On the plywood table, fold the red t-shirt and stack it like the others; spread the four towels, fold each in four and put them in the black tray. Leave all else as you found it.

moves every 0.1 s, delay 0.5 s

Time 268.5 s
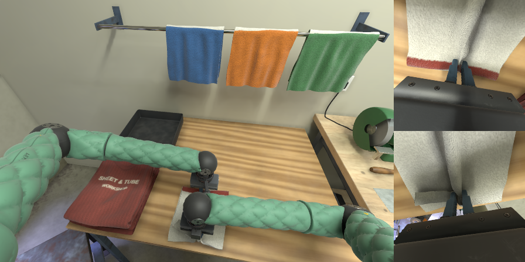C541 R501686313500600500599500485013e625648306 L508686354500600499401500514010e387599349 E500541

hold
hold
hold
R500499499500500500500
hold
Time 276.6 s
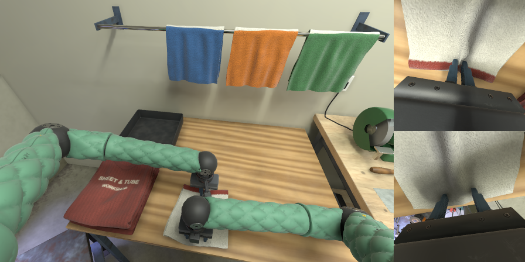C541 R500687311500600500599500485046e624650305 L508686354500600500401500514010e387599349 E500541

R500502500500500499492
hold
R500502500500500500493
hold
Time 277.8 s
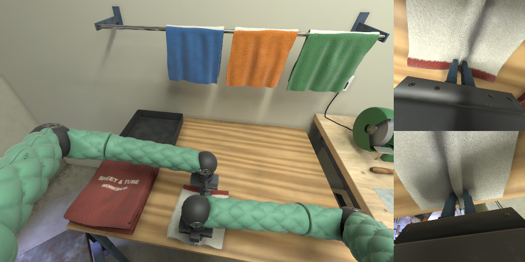C541 R500687311500600500599500485015e624650305 L508686354500600500401500514010e387599349 E500541

R500502499500500499494
hold
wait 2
R500502499
hold
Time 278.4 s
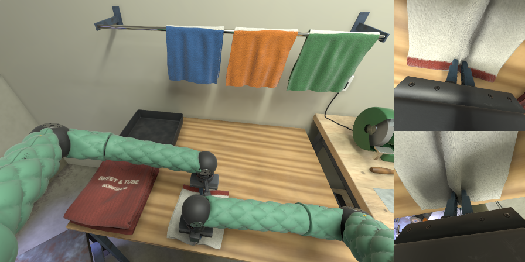C541 R500687312500600500599500485011e624650306 L508686354500600500401500514010e387599349 E500541

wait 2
R500499499500501500500 L500499499500501500500
R500495499500502500500 L500495499500502500500
R500491499499502500500 L499491499500503500500
R500488499499502500500 L499488499
R500484499 L500484499
R500479500e499492511 L500479500
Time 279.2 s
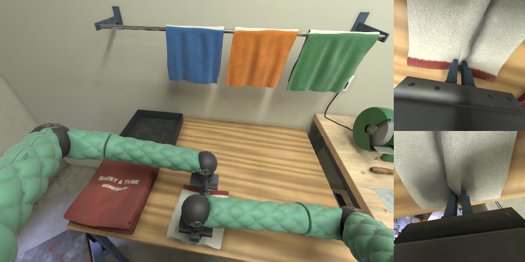C541 R500686312500600501599500485010e624650306 L508686354500600500401500515010e387599349 E500541

R500474501500499500500e500479525 L499474501
R499471502e501466537 L499471502500499500500
R500467503500499500500e502457542 L499468503
R500467503e501456540 L498466505
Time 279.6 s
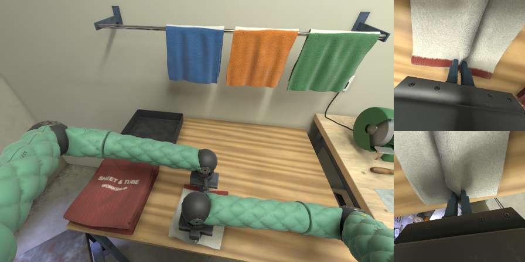C541 R501680311500600500598500482009e623649306 L508680354500600500402500518008e387596349 E500541

R500467504500499500500e500460533 L498467504500499500500
R500468505e500459530 L498467505
R500472504499499500500e500468522 L498472505500499500500
R500475505500498500500e500477515 L498475506500498500500
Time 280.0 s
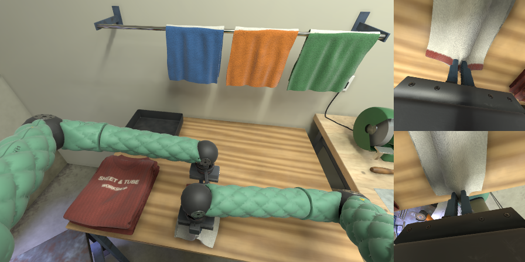C541 R501668313500600500599500484009e623637320 L508668355500600500401500517008e385590350 E500541

R500480507501495499500e500474516 L496479508501495500500
R499482511502492499500e501464520 L494482511502492499500
R499484514502490499500e501468516 L490484514503490499500
R499484516502490499500e502477510 L487484517503489499500
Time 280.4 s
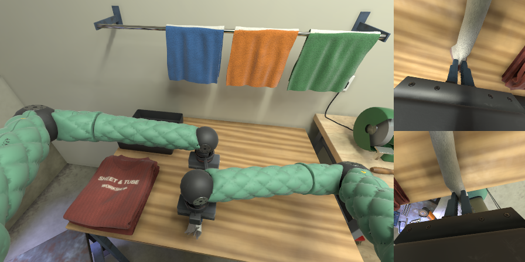C541 R501655315500600500599500485009e623620332 L507655358500600500401500515008e383582351 E500541

R498485519503490499500 L484485519503490499500
R498486522503489499500 L482487521503490499500
R498488523503489499500 L480488523503489499500
R498489525503490499500 L479489524503489499500
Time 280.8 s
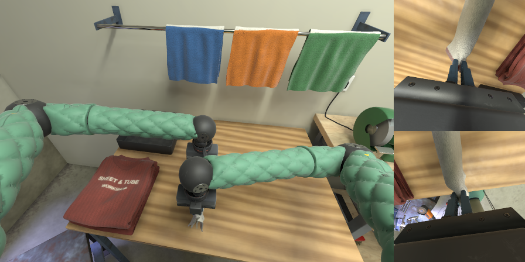C541 R501648321501600503600499497009e622608340 L504647364501600503400501503008e380578351 E500541

R498492525503490499500 L478492524503489500500
R497493526503489499500 L478493524503489499500
R496495527504488498500 L477494523504488498500
R494495528504487497500e495483509 L475495523505487498500
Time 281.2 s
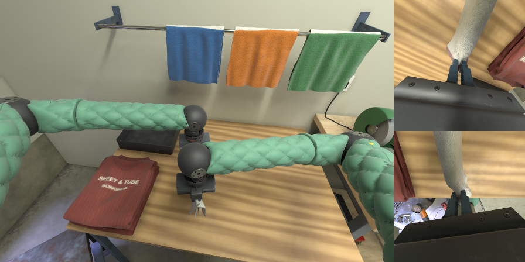C541 R500643329501600506599498511009e622601343 L497643372502600506401503490008e373575347 E500541

R492496530504486497500 L473496524505486497500
R491496532505486497500 L472497524504486497500e483499488
R490497534505486497500 L470497525504486497500
R488497536504486497500 L469496526505486497500
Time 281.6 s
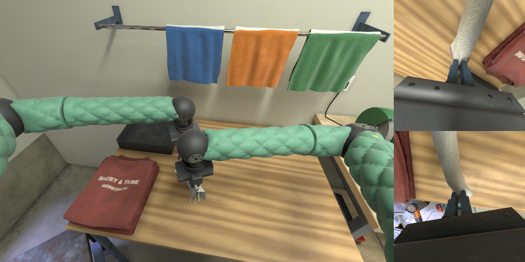C541 R499640341502599511596495527009e622595345 L487640383502599511404505474008e365574343 E500541

R487497536504487497500 L469497525505487497500
R487497537505487497500e484486510 L469497525505487497500
R486497538505486497500 L469498526504486496500
R486498537505486497500 L470499525504486497500
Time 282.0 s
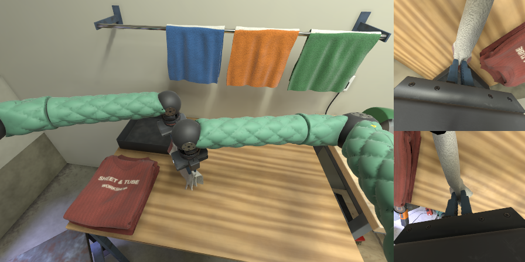C541 R494639358504598518587488548009e618588350 L473639395504598519413513453008e357572336 E500541

R485499538505487496500 L469498525505487496500
R483498539505488495500 L469498525505487495500e489501489
R481498541505488494500e472497510 L467498526505487494500
R479499542505488494500e471500509 L467498526505488495500
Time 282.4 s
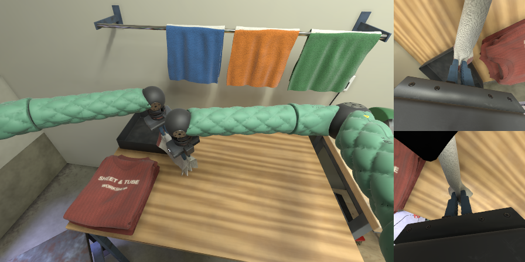C541 R488639374504597525575480563009e612582354 L459639407505597525425520437008e349573330 E500541

R478500543506487495500e470498509 L466499525505488495500
R478499543506487495500e467492510 L467499526506487494500
R480499543506488494500 L469500526506487494500
R481498542505488495500 L473499525505488495500
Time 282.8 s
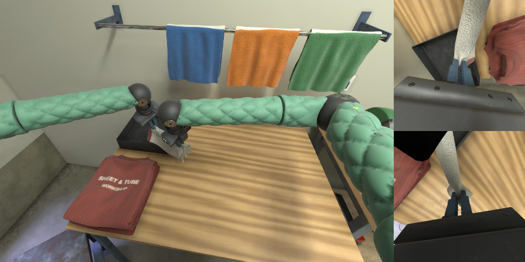C541 R480639392506594532561471574009e603578358 L445639418507594533440530426008e343573323 E500541

R483500541505488495500 L477499525505488495500
R486500541506488495500e470494506 L480499526505488495500
R488500539505491496500 L484500527504491496500
R490500539504494497500 L486500527504494497500
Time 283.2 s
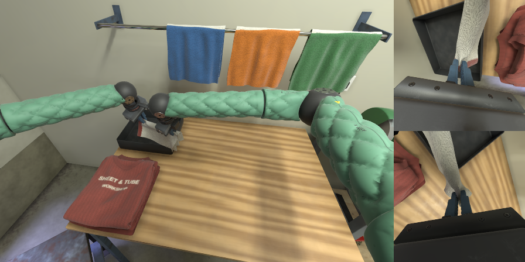C541 R472639409508592540545462580008e591574362 L433639429508591540455539420008e339574318 E500541

R492502538504496497500 L488501528504496497500
R492502537504496497500 L490501528504496497500
R493503537503496498500e469503502 L491502530503495497500
R494504535503496498500 L492504529503496497500
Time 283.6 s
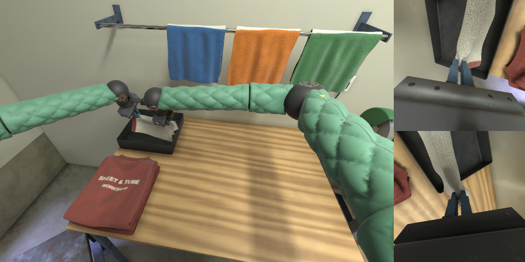C541 R465640427507588547529453584008e581571364 L423640440507588547471547416008e339577317 E500541

R496504536504496497500 L494504530503496497500e521508520
R497505535504496497500 L496504531504496497500e522508520
R498504535504496498500 L498503532504495497500
R499505532503496498500 L500505529503496498500
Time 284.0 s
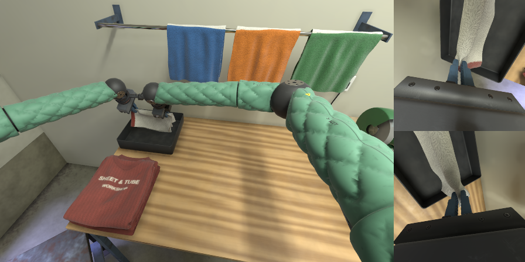C542 R461642444508586550521449583008e571571365 L418641453508586551478552417008e343579320 E500541

R500503519 L502501518502497499500
R501500505 L501498505
R501497498502500500500
hold
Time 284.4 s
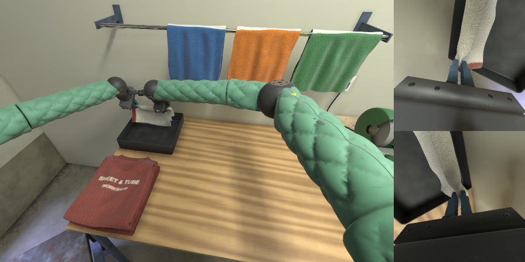C542 R459644460509583555514445582008e562572365 L416645467509583555486556418008e349581326 E500541

hold
hold
hold
R501499499
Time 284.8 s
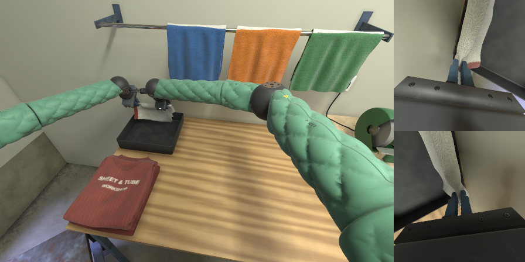C542 R459645465509582557512443581008e558573364 L416645472508582557488557419008e352582328 E500541

R502499499 L502498499
hold
hold
hold
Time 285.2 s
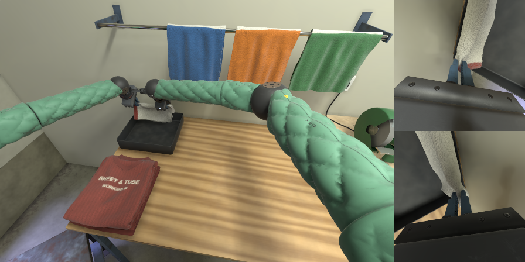C542 R459646466509582557512443581008e558573364 L416645472508582557488557419008e352582329 E500541

hold
hold
hold
hold
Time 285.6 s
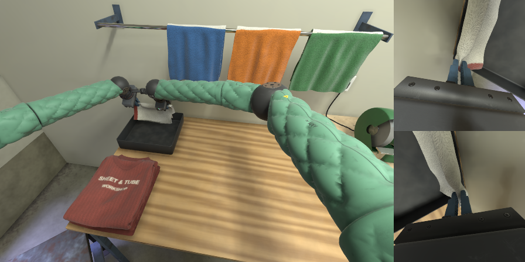C542 R459646466508582557512443581008e558573364 L416646472508582557488557419008e353582329 E500541

hold
hold
hold
hold
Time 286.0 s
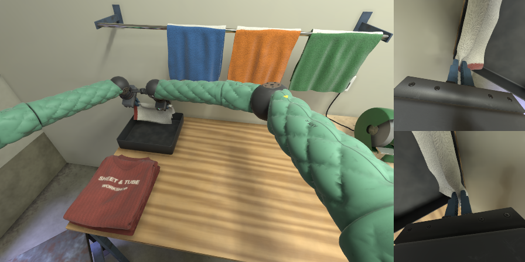C542 R459646466509582557512443581008e558573364 L416646472508582557488557419008e353582329 E500541

hold
hold
hold
hold
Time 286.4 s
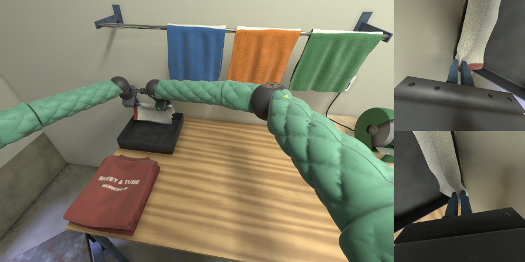C542 R459646466508582557512443581008e558573364 L416646472508582557488557419008e353582329 E500541

hold
hold
hold
hold
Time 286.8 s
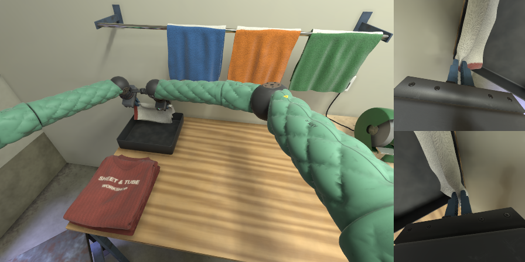C542 R459646466509582557512443581008e558573364 L416646472508582557488557419008e353582329 E500541

hold
hold
R503499508502500499500 L504499508503500499500
R505501518505500499500 L506501518505500499500
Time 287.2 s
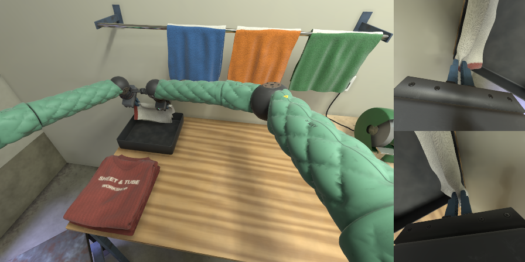C542 R459646466508582557512443581008e558573364 L416646472508582557488557419008e353582329 E500541

R506503521506499499500 L507504521506500499500
R507504519506500499500e479509497 L506505519506499499500
R506504515506500499500e479509497 L505505514506499499500
R504504511506499499500e480511497 L504505511506500499500
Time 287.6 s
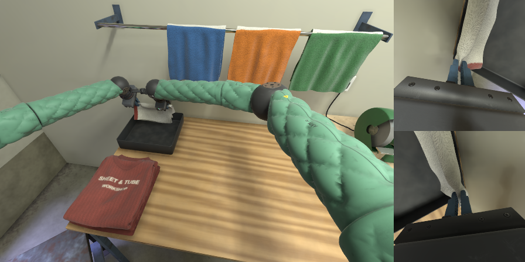C542 R459646467509581558512442580008e558573364 L417646474509581558488559420008e353583330 E500541

R503506509 L503507509505500499500
R502509507503500500500 L504509508503500500500
R503512506503500500500 L503511507503500500500
R503514505503500500500 L503513505503500500500
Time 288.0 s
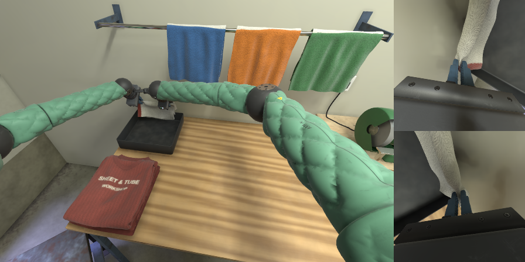C542 R462649476510576565511435575008e554575363 L419649483510575565489566425008e358586332 E500541

R503514504503500499500 L502513503503500500500
R501512501503500499500 L502511501503500499500
R501510497 L500510498e512508506
R500509494 L500509494
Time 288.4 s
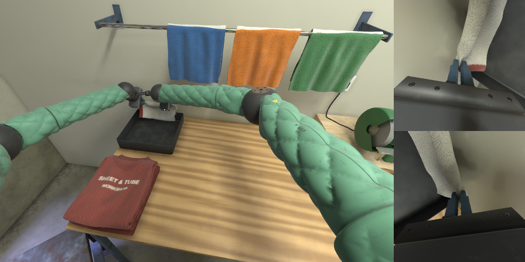C542 R462653480510573567510432572008e551578363 L420653487511573568489569428007e362590334 E500541

R500508491 L500507491
R500508488 L500509488
R500508488 L500508488
R499507488 L500507488
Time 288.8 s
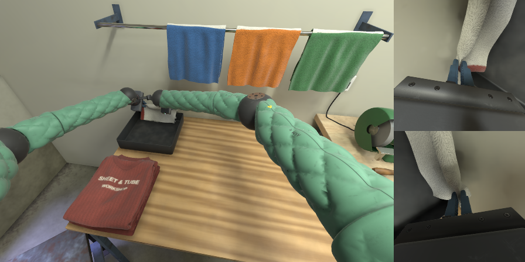C542 R463660481511571570510430570008e549582362 L420660487511570570490571430007e364593334 E500541

R499506488 L499507488
R500507487499500500500e489508497 L499507487499500501500
R500507487 L500506487
R500506488499500501500 L500506487499500500500
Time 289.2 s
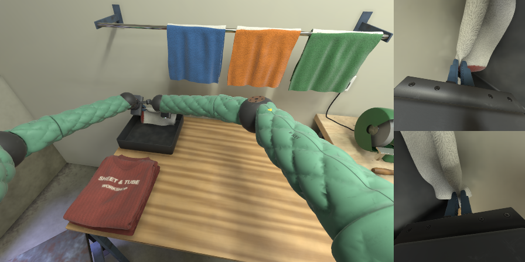C542 R462664477511571570510430570008e551584362 L419664483511570570490571430007e361595332 E500541

R500506487498500501500 L500506487498500500500
R500507487 L499506488
R499508487498500500500 L499508487498500500500
R498508488497500500500 L499509488497500500500
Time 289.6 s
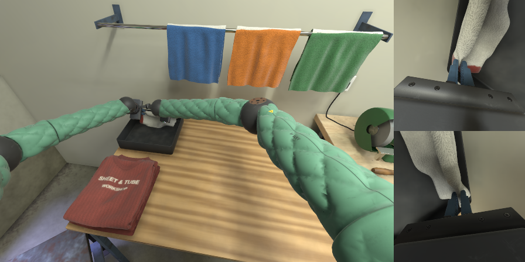C542 R461668472511572569510430571008e552585362 L419668478511571569490570429007e359596329 E500541

R498508489497500500500 L500509488497500501500
R500509489497500500500 L500509489497500501500
R500509489497500501500 L500509489497500501500
R500508490497500501500 L500508490497500500500
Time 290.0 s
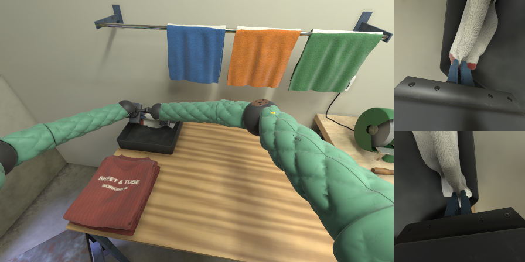C542 R461672467510574566511433573008e554587361 L418672473511574567490568427007e356597327 E500541

R500508490497500501500 L500508491497500500500
R500508491497500500500 L499508492496500501500
R500508492497500500500 L500507492496500501500
R500507493497500501500e486508497 L500507492497500501500
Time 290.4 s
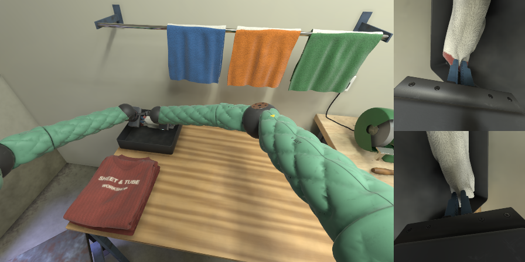C542 R460677463510577563511436576008e554590361 L417677469510577564489564424007e355598325 E500541

R500507493497500501500 L500508493497500501500
R500505494497500500500 L500507494497500500500
R501503496497500500500 L501504495497500500500
hold
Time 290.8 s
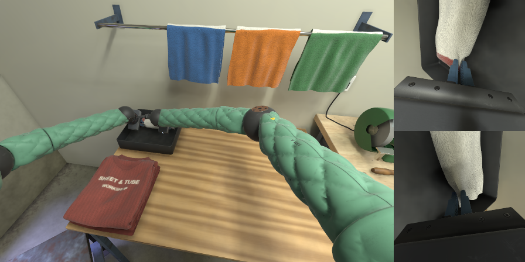C542 R459680460509580560511439579008e554592360 L417680467509579560488561422007e355599325 E500541

hold
hold
hold
R501492498 L500496497498499501500
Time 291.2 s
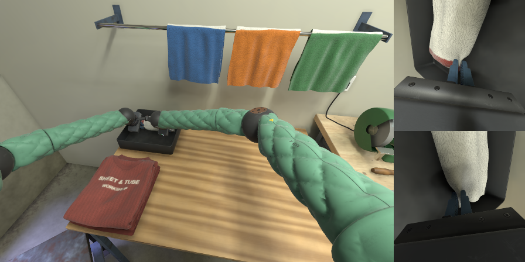C542 R459683458509582557512443581008e554593360 L417683465509581558488558420008e355599325 E500541

R501486497498500500500 L500490496497499501500
R501485496498500501500 L500488495496500501500
R501487494498500501500 L500489494496500501500e506494508
R500491492496500501500 L500492493496500501500
R500493492495500501500 L499493491495500500500
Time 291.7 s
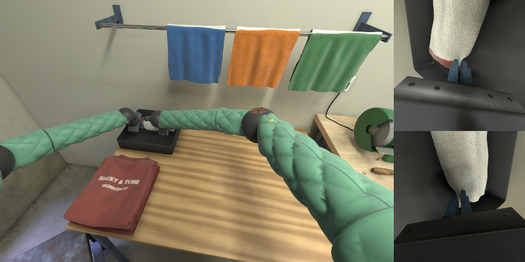C542 R459682458509582556512443581008e554592360 L416682464508582557488557419007e355599325 E500541

R500496490495500501500 L499495490495500500500
R499496488496500501500 L499496488495500501500
R499497486496500501500 L500496486495500501500
R499497486495500500500 L500496486495500501500
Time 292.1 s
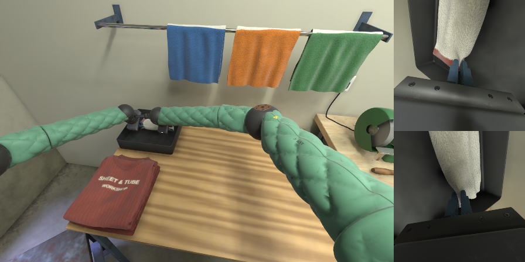C542 R459678456508584553512446584008e557590361 L416679462507585553487553416007e354595325 E500541

R499497486495500500500 L499497487495500501500
R498497486495500501500e491503499 L499498487495500501500
R500498487495500501500 L499499487495500501500
R500498488495500501500 L499499488495500501500
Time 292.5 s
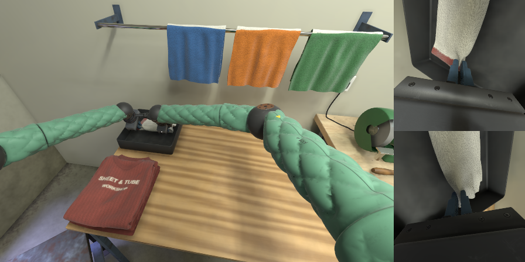C542 R458677451507588547513453587008e559590361 L415677457507589546487546412007e352594324 E500541

R499500488495500501500 L499499488495500501500
R499500488495500501500 L499499488495500501500
R500500488495500501500 L499499488495500501500
R500500489495501501500 L500500489495500501500
